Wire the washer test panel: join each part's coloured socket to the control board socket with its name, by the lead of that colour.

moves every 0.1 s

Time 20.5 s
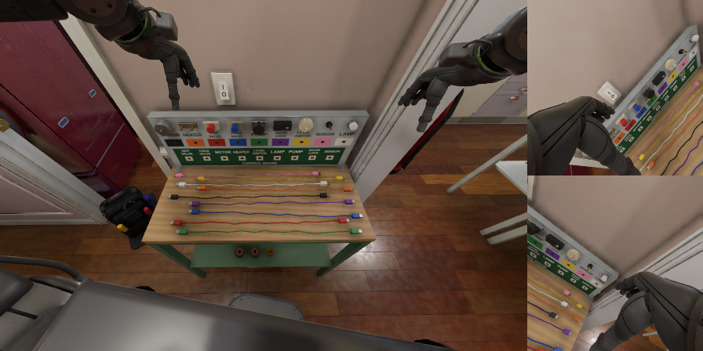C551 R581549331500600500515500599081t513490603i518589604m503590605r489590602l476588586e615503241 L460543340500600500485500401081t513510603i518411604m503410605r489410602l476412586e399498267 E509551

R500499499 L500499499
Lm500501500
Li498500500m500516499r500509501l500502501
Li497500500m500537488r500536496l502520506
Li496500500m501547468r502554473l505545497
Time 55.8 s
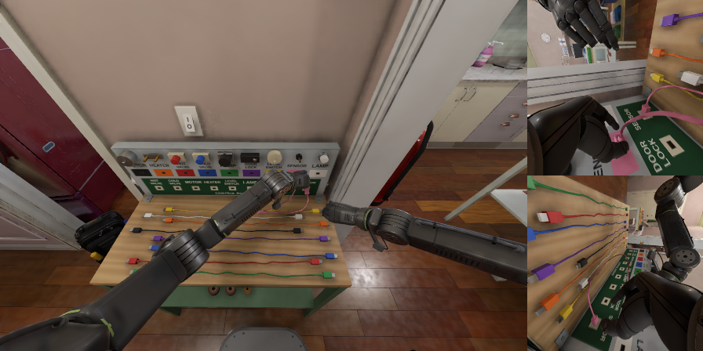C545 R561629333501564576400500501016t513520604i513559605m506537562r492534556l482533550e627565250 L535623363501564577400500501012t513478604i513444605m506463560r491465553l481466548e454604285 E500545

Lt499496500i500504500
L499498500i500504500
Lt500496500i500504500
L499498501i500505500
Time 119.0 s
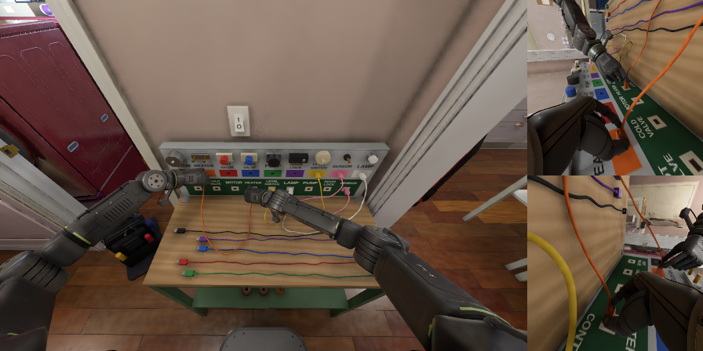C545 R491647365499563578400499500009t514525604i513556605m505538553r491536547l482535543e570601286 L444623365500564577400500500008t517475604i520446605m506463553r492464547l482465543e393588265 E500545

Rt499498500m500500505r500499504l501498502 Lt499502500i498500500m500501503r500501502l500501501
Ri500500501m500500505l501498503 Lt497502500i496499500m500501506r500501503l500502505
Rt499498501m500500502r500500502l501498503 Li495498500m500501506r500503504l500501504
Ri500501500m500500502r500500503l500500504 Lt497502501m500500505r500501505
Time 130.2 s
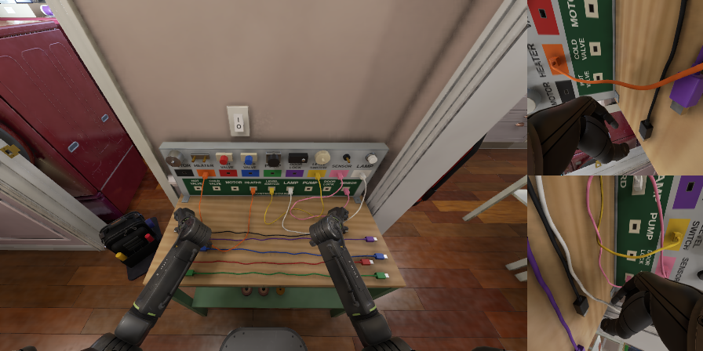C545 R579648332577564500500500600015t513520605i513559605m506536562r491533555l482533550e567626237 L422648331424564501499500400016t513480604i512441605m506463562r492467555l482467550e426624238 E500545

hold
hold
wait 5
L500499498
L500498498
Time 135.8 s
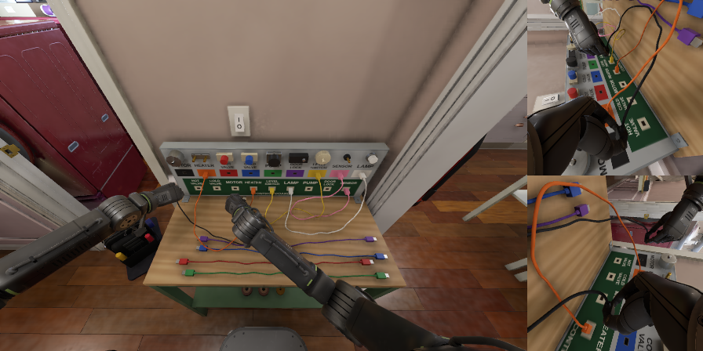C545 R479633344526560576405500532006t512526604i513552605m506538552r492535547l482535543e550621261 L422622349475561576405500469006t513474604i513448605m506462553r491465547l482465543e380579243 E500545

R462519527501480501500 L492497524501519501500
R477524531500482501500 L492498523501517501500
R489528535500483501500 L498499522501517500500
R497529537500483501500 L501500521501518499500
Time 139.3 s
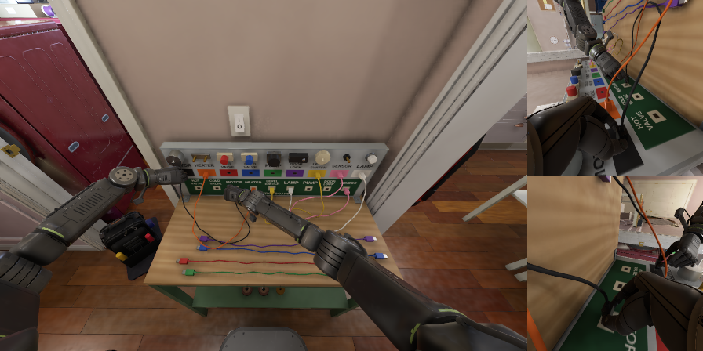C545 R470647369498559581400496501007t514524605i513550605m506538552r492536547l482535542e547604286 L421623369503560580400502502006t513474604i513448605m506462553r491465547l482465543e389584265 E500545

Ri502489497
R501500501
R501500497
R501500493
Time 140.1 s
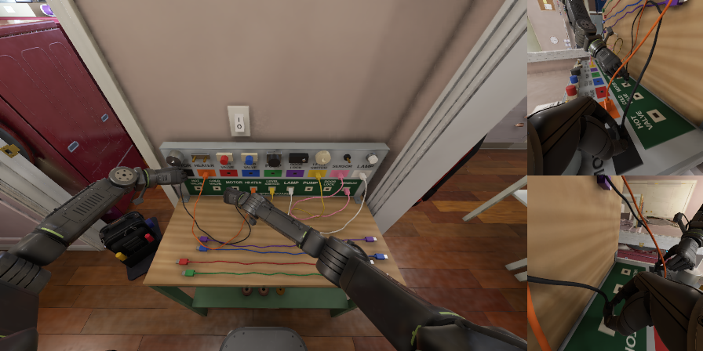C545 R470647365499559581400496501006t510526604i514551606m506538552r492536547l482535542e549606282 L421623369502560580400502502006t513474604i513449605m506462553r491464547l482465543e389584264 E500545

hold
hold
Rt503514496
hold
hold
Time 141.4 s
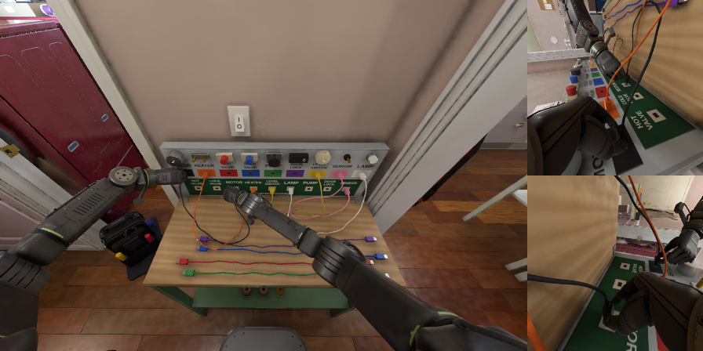C545 R470647368501558581401492507006t513526604i514551606m506538552r492536547l482535542e546606282 L421623369502560580400502502006t513475604i513449605m506462553r491464547l482465543e389584263 E500545

R502499504
hold
hold
hold
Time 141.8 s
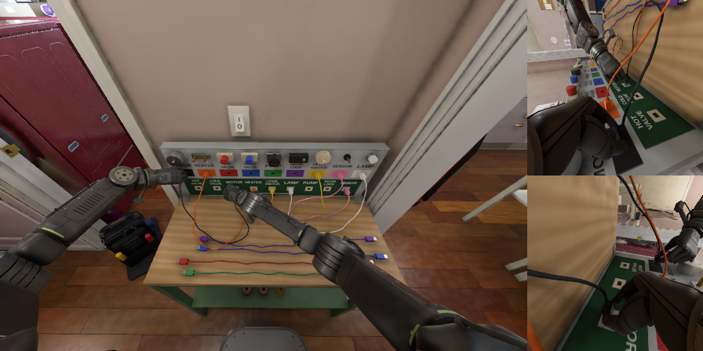C545 R470647369501558581401492507006t514526604i514551606m506538552r492536547l482535542e546605284 L421623369502560580400502502007t513475604i513449605m506462553r491464547l482465543e390584264 E500545

hold
R502499503t501521493i503481492m500500501r499500500 L501499501t501481493i503518493
R502498505t501525490i503477489 L501499503t501477491i504521490
R502499507i502476489e496490509 L501499506i504522490
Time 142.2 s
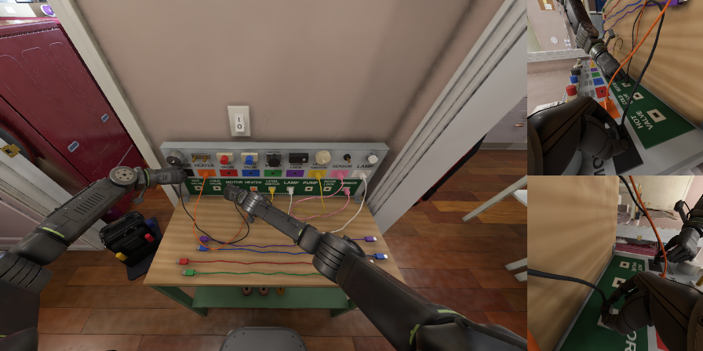C545 R470647370501558581401492507005t515526605i520550606m506538553r491536547l482535542e546604284 L421623370503560580400502502006t513474604i513449605m506462553r491464547l482465543e390584264 E500545

R501500508t500526490i498477489e496489509 L501499507
Rt502525490m500500499e496490508
hold
hold
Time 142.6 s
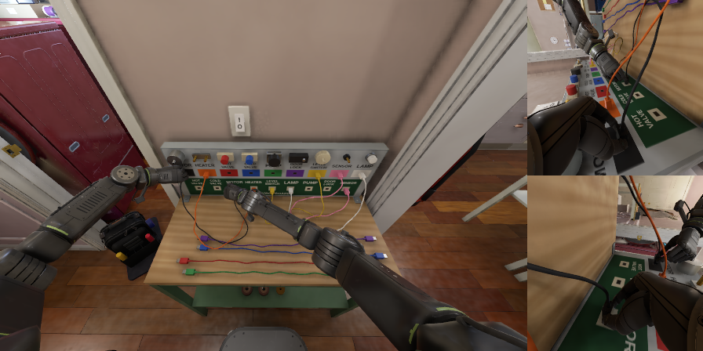C545 R470647372501558581401492507006t514526605i513550605m506538553r491536547l482535542e546602287 L421623371502560580400502502006t513474604i515449605m506462553r491464547l482465543e391584267 E500545

L501500505
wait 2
R502500502t500513496i502488496 L501500502t500488497i501512496
R502500500t500499500i500499500 L501500500t499500500i500501500
R502500499i500501500e503500501 L501500499t500501500i500499500
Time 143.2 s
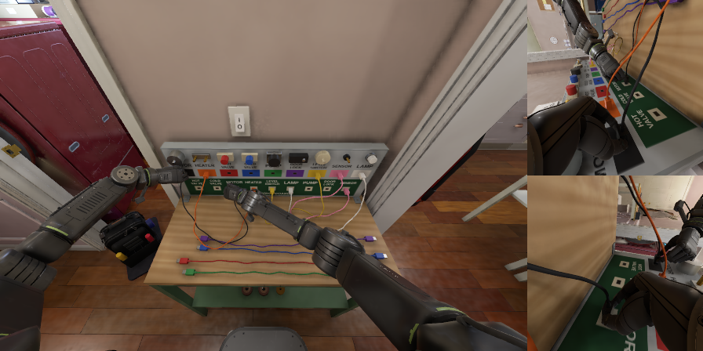C545 R470647371501558581401492507007t514525605i513551605m506538552r491536547l482535542e546602287 L421623371502560580400502502007t513475604i514449605m506462553r491464547l482465543e391584266 E500545

R502501498500500500500t500499500i499501500e504498503 L501500498t500501500i500498500
R502500492498498498500t500499500i500502500e508496505 L501499493498500500500t500501500i500498500e495494497
R501500485496496496500t500497500i500502500e512494507 L501499487497500501500t500501500i500498500
R501499481494495495500t500496500i500503499 L501499483496500502500
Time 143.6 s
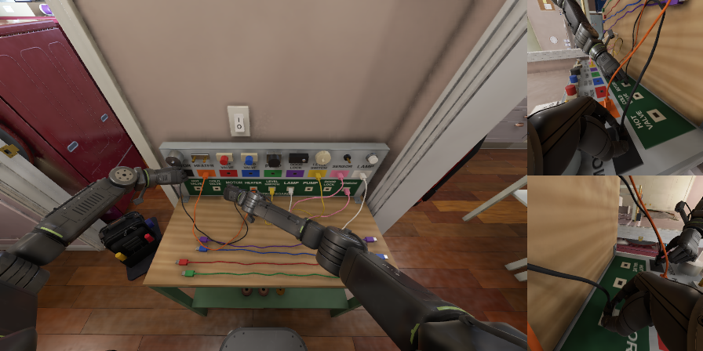C545 R470647368501560580400494506010t514523605i513554606m506538552r491536547l482535542e549601286 L421623368502561579400502502010t513477605i514446605m506462553r491464547l482465543e389582263 E500545

R501499479493494495500t500498500 L501500481496500502500
R501500485495496496500i500502500m500499504r500499503l500499503 L501500486i500499500m500500501r500501501l500500501
Rt499501500m500499505 Lm500501503r500501503l500500502
R501500497r500499506l501498505 L501499497499500500500t500501500i499498500m500500505l500501502
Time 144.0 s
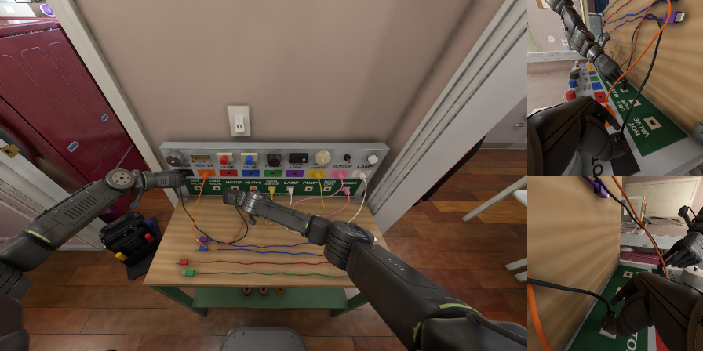C545 R470647363500564577400499501013t514521605i513556605m506537555r491535549l481534545e552599289 L421623364501564577400500501011t513477604i514445605m506462554r492465548l482465543e386580260 E500545

Rm499500505l501499502 L501499499m499500505r500502504l501502504
Rm499500505 Li499499500m499500505r500501505l500501503
Rr500500502l500500501 Lm499501504l500500503
R501499499t500506500i500495500m500500503r500499503l500500503 Lt500495500i500504500m500501504r500500504l500500503
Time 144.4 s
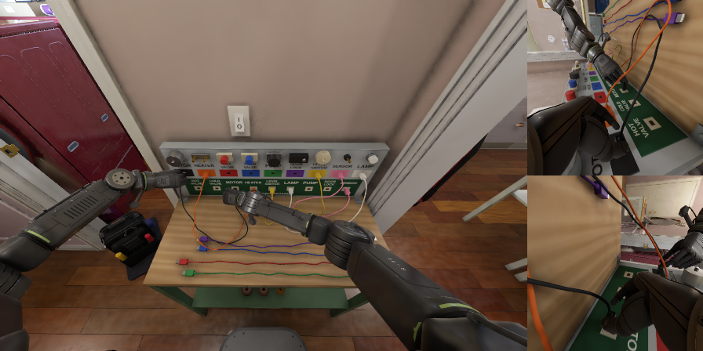C545 R470647363500564577400500501012t513521605i513557605m505536561r491535553l482533547e552599289 L421623364501564577400500501012t513478604i513444605m505463560r492466553l482467547e386580260 E500545

R501499500 L501498500
R501499501500500499500t500506500i500494500 L501498501t500495500i500505500m500500501
Rt499506500i500494500 L501499502t500496500i500505500
R502499501t500505500i501494500 L501499501t500496500i500505500
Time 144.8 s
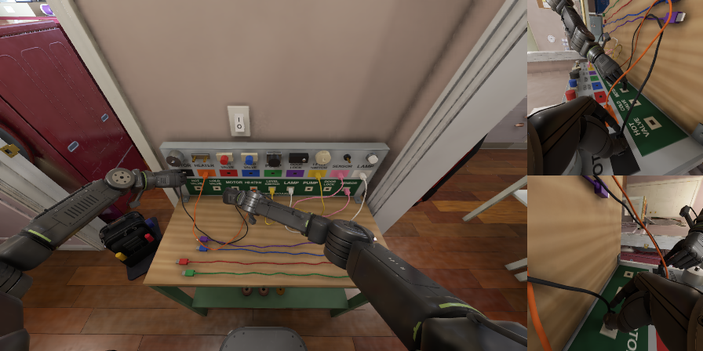C545 R470647364501564577400500501003t513528605i513550606m505536562r491534556l482533550e552598290 L421623364501564577400500501004t513473604i513449605m505463562r492466556l482467550e386580261 E500545

Rt500505500i501494500 L501499501t499496500i500505500
R501499501t500506500i501494500 L501498501t499496500i500505500
R501499501t500507498i501492498 L501498502t500495500i501505500
R501499504t502521492i504479491m500500498r500500498l501500498 L501499504t500499500
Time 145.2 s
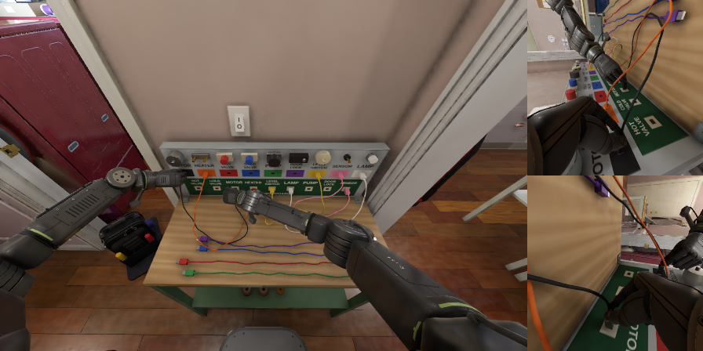C545 R470647364501564576400501501000t513531606i514546606m505536562r491534556l482533550e552598290 L421623365501564577400500501000t513469605i513453606m505463562r492466556l482467550e387580262 E500545

R502499507t503533483i506468482m500500497 L501499507t501488495i503513494m500500499r500500499
R501499510t504536480i507467479r500500497 L501500510500499501500t502474488i505526487m500500497r500500497l500500498
R501500512t504536481m500500497l501500498 L501500512t503466482i506533480l501500498
R501501515m500500497r500500498 L501501514m500500497
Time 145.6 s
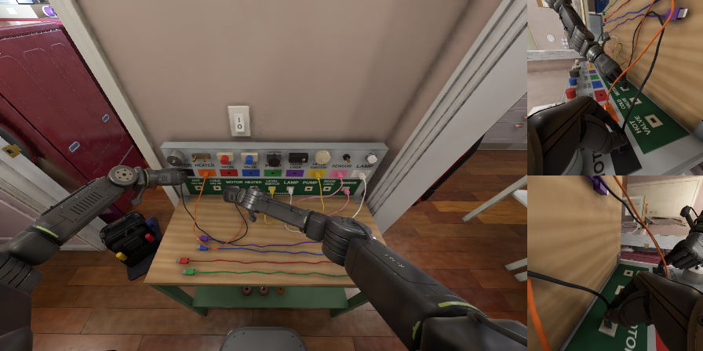C545 R470647367501564576400500501000t514532605i514544606m505536559r491534553l482533548e550597293 L421622368500564576400500501000t515468605i514454606m505463560r492466553l482467548e388581265 E500545

R501502515r500500498l500500498 L500502515500500500500m500500497r500500498l501499498
R502502515m500500497r500500498l500500498 L500502514r500500498
L500502514m500500497r500500498l500500498
Rm500500497r500500498l500501498
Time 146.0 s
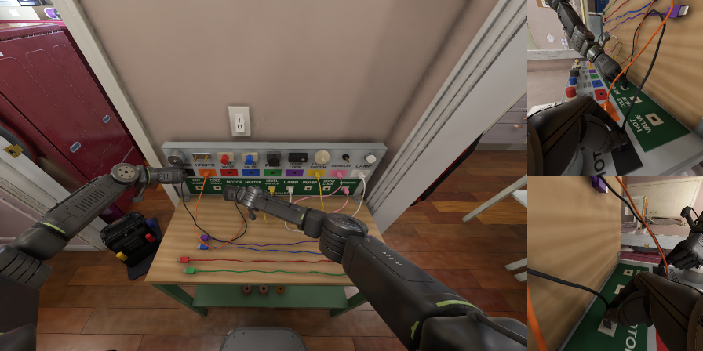C545 R470647369501565576400500501000t515531606i515544606m505536556r491533551l482533545e548595295 L421622370501565576400500501000t515468605i514455606m505463557r492466551l482466546e389582269 E500545

Lm500500498r500500498l500500498
Rm500501498r500501498 Lm500500498r500500498
hold
R502503513i505468480l500501499 L501503512m500500498r500500498l500500499
R502503506t501526488i503478488m500500502r500500501l500500501 L501503506t500476489i503523488m500500501r500500501l500500501
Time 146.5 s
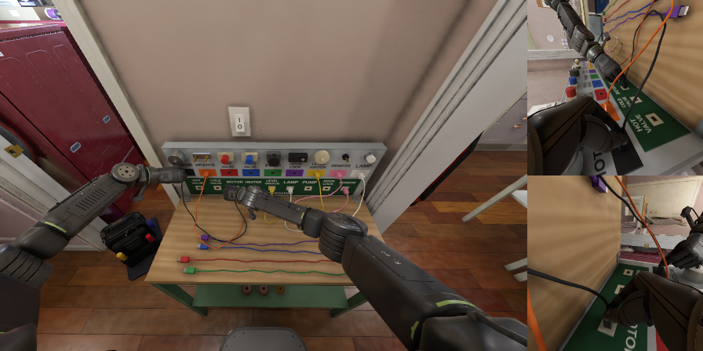C545 R470647370501565576400501501000t515531606i515544606m505537553r492534549l482534544e548595296 L421622371501565576400499501000t516468605i515455606m505463554r492466549l482466544e390582270 E500545

R502502498t499505496i500498497m500499506r500499502 L501503499t498496497i500503497m500500505l501501502
R502495490t498490499i498513500m500499507r500500505l500499504 L501502494t497510499i498488499r500500505l500501505
R502486480t498487499i498515499m500499506 L501500489500499500500t497512499i498486499m500500505
R502473466501504500500t499486500i498515499m500500504r500500503 L501495482501495500500t498514500i498485499m500500504
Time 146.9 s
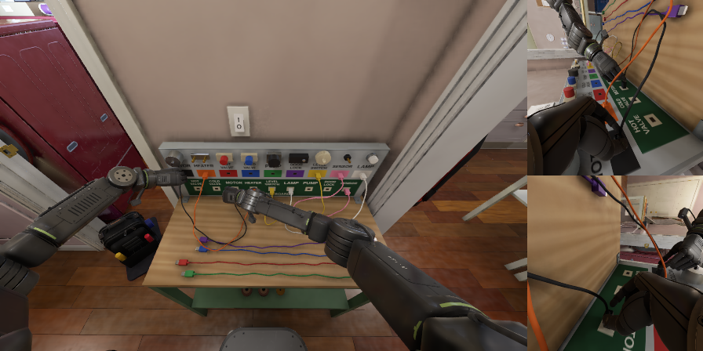C545 R470645362501565576400501501010t513523604i513556605m505536561r492534553l482533547e553598289 L421623365500565576400500500010t513477604i513444605m505463560r492467553l482467548e387581261 E500545

R507463456501509500500t500493500i499507500r500500502l500500501 L502490475501490500500i499492500r500500502
R521462452501515501500t500499500i500501500r500500502l500500501 L502488469501485501500t500502500i500498500l500500501
R537468456501519501500 L503490469500482501500i500501501m500500501
R553478464500522501500i500498500l501500501 L505493470500480500500r500500501
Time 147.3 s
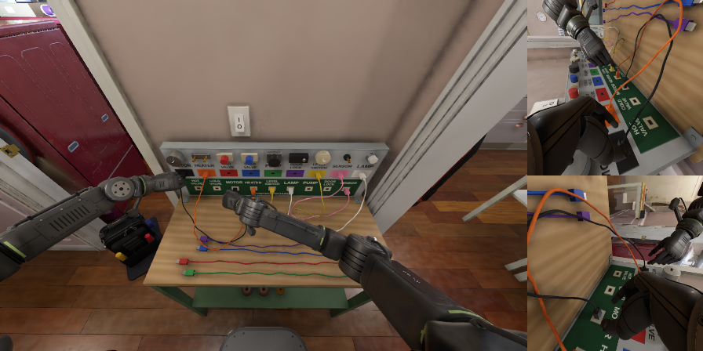C545 R478634348513564576401500517016t513520604i513560605m505536562r492534555l481533548e562605284 L421620357486564575401498483017t513481604i513440605m505464562r492467555l482467550e381574255 E500545

R562486471500523500500l501499502 L509495470500480499500i500502500e489481482
R567492476500523500500l501500501 L513497470500479499500e493494481
R568495478500523499500l500500501 L515499470500479499500i500501500
R569498480500522499500e537506474 L515502472501478499500
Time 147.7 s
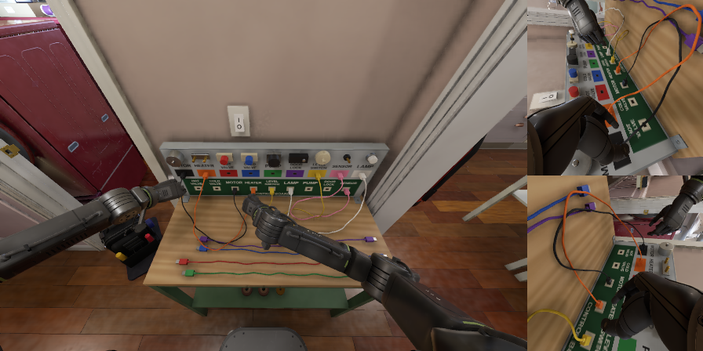C545 R500631340531565570409500541015t513520604i513559605m505536562r492534556l482533550e574611274 L424620346469565569408498461016t513481604i513441605m505464562r492467555l482467550e378570248 E500545

R570499482500522499500e537504475 L515504474502477499500
R570501484500523499500e536501474 L516507477502477500500
R570502485500523500500e535499473 L517509478501477500500
R571503486500523500500 L518511479501478500500
